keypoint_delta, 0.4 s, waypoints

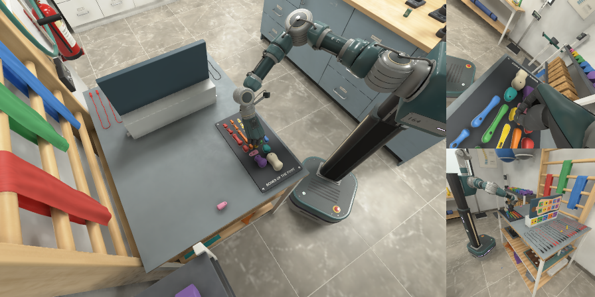R 128 844 507, 0 100 -1, 46 0 -89, 0, tips 15 40 125, 17 52 126, 6 44 74, -10 40 66, -22 39 60. Base. Camera 1692, -2 88 48, 100 2 0

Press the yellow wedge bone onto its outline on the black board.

R502512500498501500498501500t501504498i501494499m500500495r500500495l501500497 B500500500
